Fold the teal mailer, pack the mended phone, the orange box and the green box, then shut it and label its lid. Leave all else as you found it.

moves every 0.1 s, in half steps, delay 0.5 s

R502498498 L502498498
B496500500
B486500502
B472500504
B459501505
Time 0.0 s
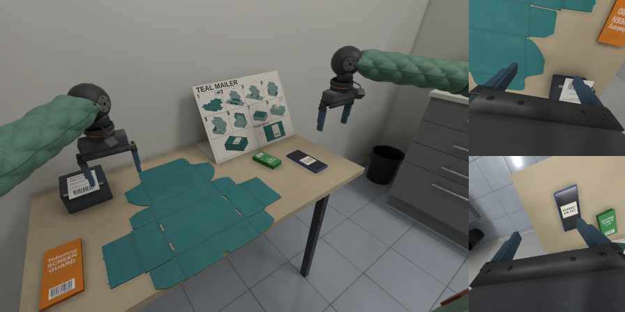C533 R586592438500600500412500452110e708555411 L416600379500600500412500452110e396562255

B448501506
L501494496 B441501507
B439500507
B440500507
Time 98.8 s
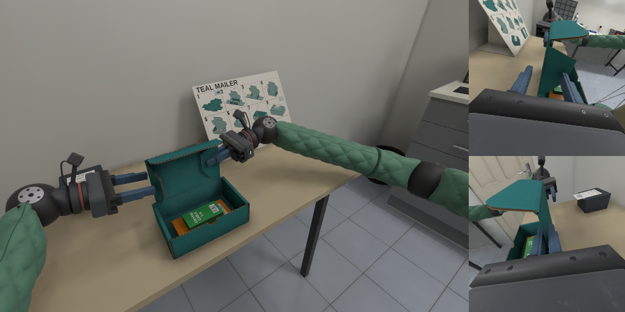C533 R478591382418517446445500584008e643610383 L446591360582519554555503416048e430614211

L510508431528508556500
L515508432526508558500
L523512442524508558500
L534512456522510559500
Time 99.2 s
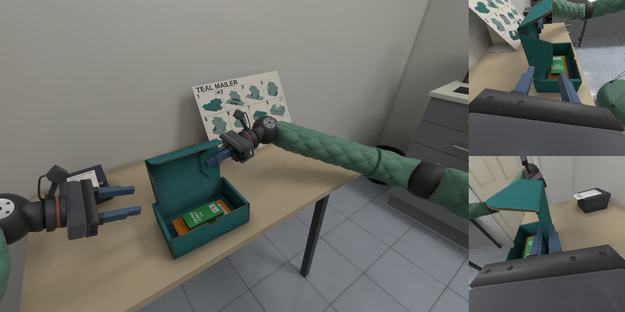C533 R478591382418517446445500584008e644611383 L444593343573538557543538418048e426608190

L545518472520512557500e501480465
L556520485518512558500
R502496500500500500540 L562522492516512560500
R502496500500500500540 L564524493516512560500
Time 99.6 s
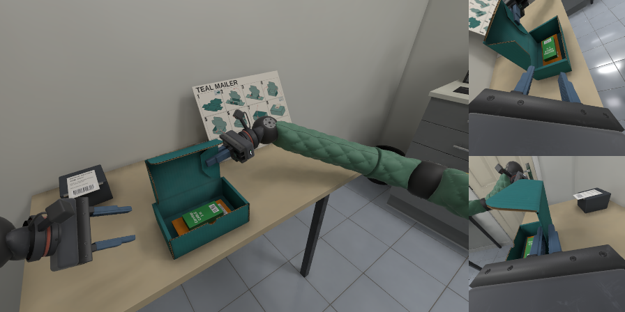C533 R478591382418517446445501584008e644611383 L446596329556554563517567427048e426602172

R502496498502500500540 L567526497516512560500
R504496497502500502540 L566524501514510558500
R508496490500500502540 L570526514510508557500
R517496482500500500540 L573528530505504556500
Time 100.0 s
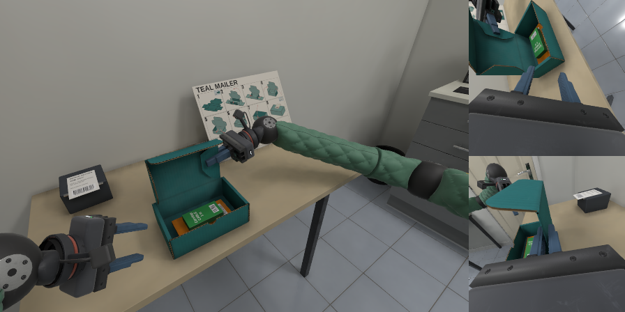C533 R478591382418517446445501584008e643611383 L456600323536564567480576438048e426598165

R524494477500500498500 L579530545503500553500
R527492472498500498500 L581530557500496551500
R524484477492500491500 L582530563498494551500e515556662
R516472491485498478500 L580528563500494549500e525548662
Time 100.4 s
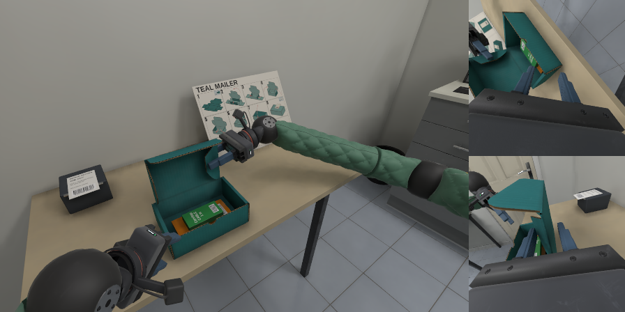C533 R478591382418517446445500584059e644611383 L469606323512568573444565449048e426600169

R511460502480496469500 L565524558500494541500e528540637
R507458505476494464500 L545522550500496529500
R507456507476494462500 L521518545499496516500
R509458504476496462500e467438507 L504516538499498506500
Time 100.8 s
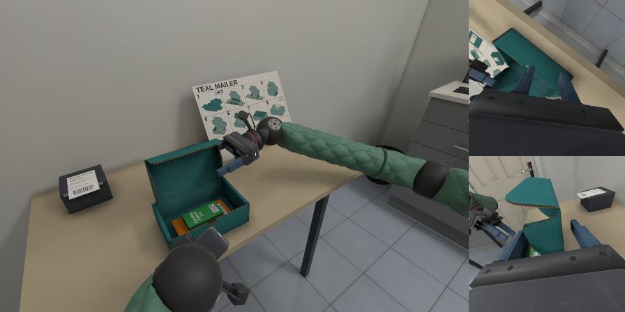C533 R482590378418518446445501584089e648611383 L483612332490567573425544450048e426608188

R515466495480496469500e478452504 L497512527
R524484477488498482500e501474504 L498504511
R529506463494498491500e515504501
R531522461497500496500e520520500
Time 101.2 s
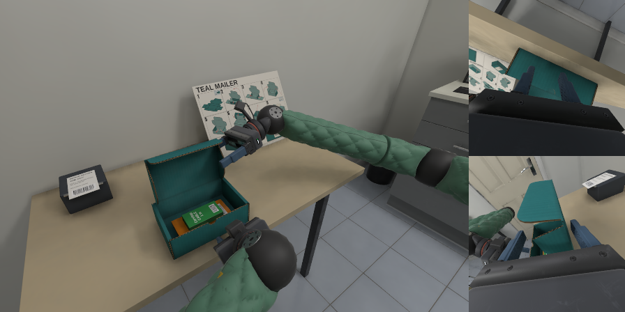C533 R484584377423526441446523581089e647599386 L496618344468561572418520447048e431616216

R524538467502500502500 L502496502
R516552478512500508500
R509560486523498514500
R506562491530500518500
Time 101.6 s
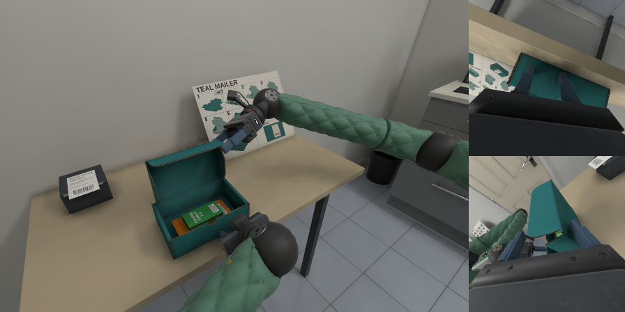C533 R488578375432533435452546574090e648589388 L496621350466561572418518446048e433618221

R505560493535500521500
R505554495538500525500
R504542497530500518500
R502522498516500509500
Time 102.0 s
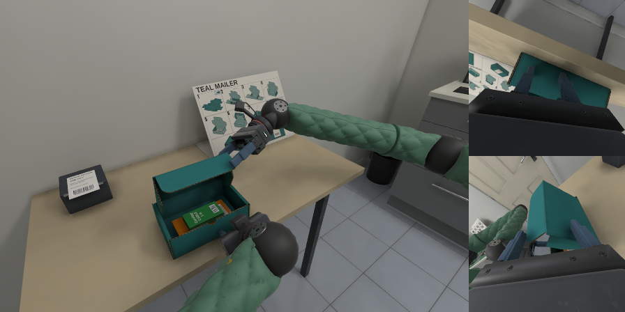C533 R492587369430534437450541577090e653594388 L496621350466561572418518446048e433618221

hold
hold
hold
R501508496507502503500
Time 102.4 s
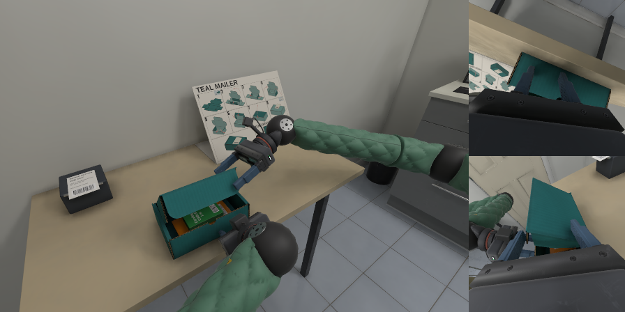C533 R493598368424537446446511583090e658601386 L496621351466561572418518446048e433618221

R502516491511504506500e506506499
R504522489514504507500e508508498
R504522489511504506500 L499496494500500502476
R502520489 L487488466496504503500
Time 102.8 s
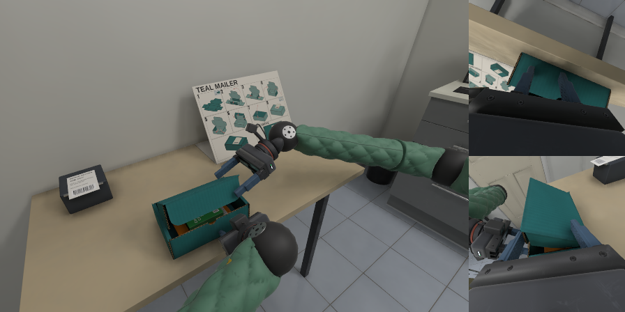C533 R493600368423537447445506584090e658602386 L496621351466561572418518446048e433618221

R502516491497500496520 L471478437493512504500
R501514494495500495500 L444470426486524509500e464440393
R499514494493500493500 L424470430478538513500e465420377
R502512498 L411470434471548516500e469412369
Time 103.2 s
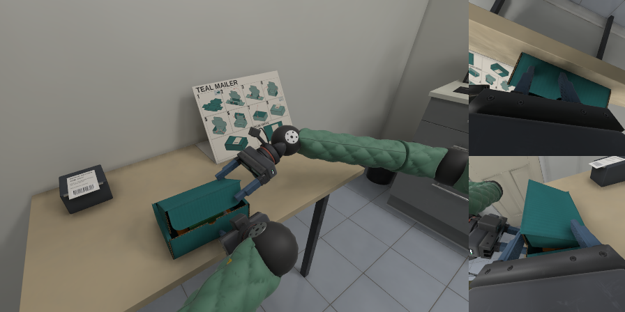C533 R493603367420537452447496585091e662602386 L496621351466561572418518446048e433618221

R502512498 L406470439469552519500
R502512500495500497500 L407468452471552520500
R502514500 L408470468474550522500
L414472501480548524500
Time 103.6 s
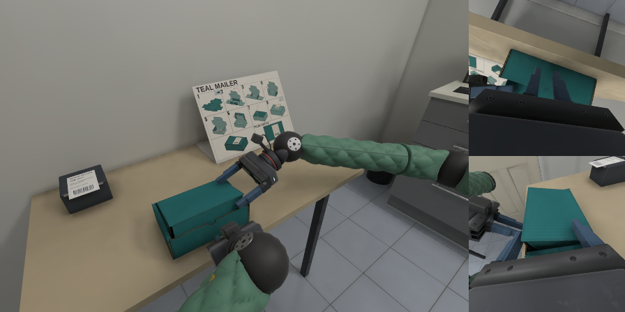C533 R493606365420537453448496585110e662603386 L488617338472565571411509456024e426606200

L419470533488546531500
R502508502 L426472568495546536500
L429472592502544538500e496500570
L429472604504544538500e498502580
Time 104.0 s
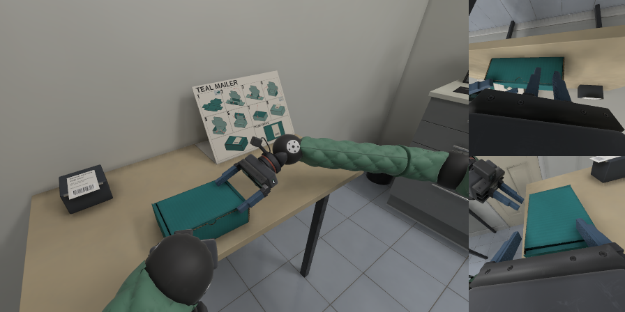C533 R493608365420537452448498586110e662605386 L468611327487576564401490492024e423591179

L431472602506542538500e500500580
L433470601508542539500
L430472600508542539500
L428476590510538539500
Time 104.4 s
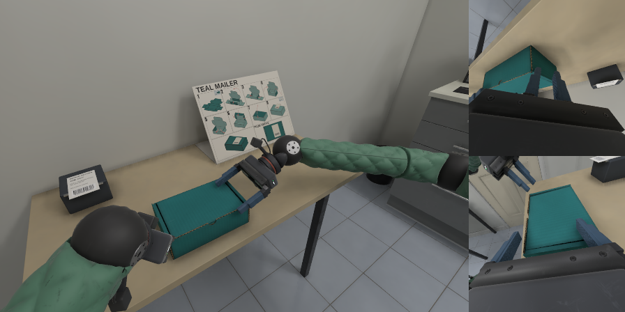C533 R493608365420536453448497585110e662605385 L451606336491579561409469526024e423589186

L425482572514532538500
L414490538522524536500
L405500505529516533500e500520467
L399510476534506528500e498524441
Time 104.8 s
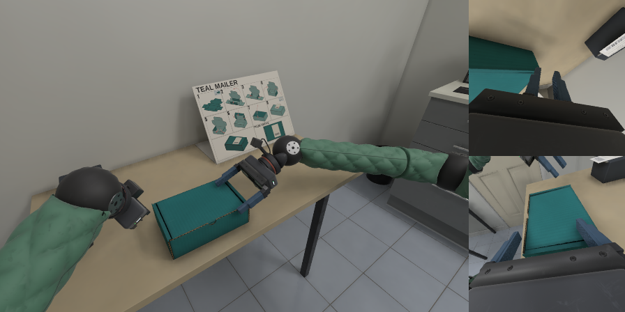C533 R493608365420536452448497585110e662605385 L435601358491573567433445550024e423588201

L399516463536500525500e501530433
L414522468528500519500
L431522483519500512500
L464512495
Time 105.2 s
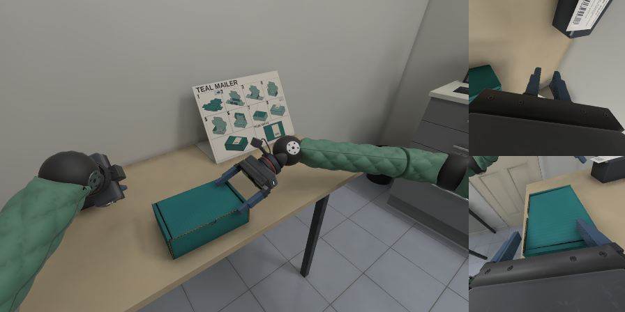C533 R493608365420536452448497585110e662605386 L417598370489563577461426555024e423590202

hold
hold
hold
hold
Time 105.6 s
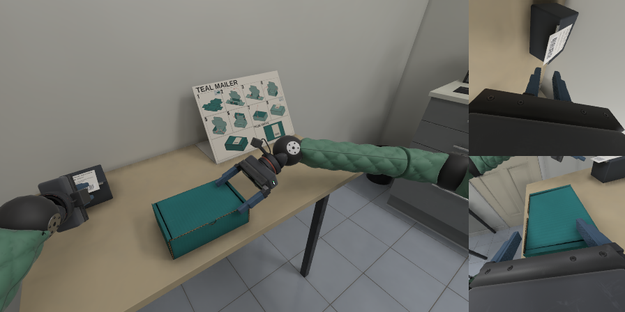C533 R493608365420536453448497585110e663605386 L399602365482544588475411539024e423594192

hold
hold
hold
hold
